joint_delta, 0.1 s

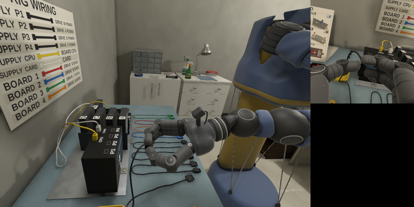R joints 69 -15 96 118 7 -23 13, 507 -889 980, 8 -96 -27, -99 -11 11, 4, tips 0 -15 158, 15 7 159, -15 14 160. Torso joints 683. Base. Camera 787 -902 1231, -91 9 -41, 7 100 7

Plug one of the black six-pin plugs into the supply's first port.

R443518502455390569587496t500512492i500493495m500488493 T502 B500500500
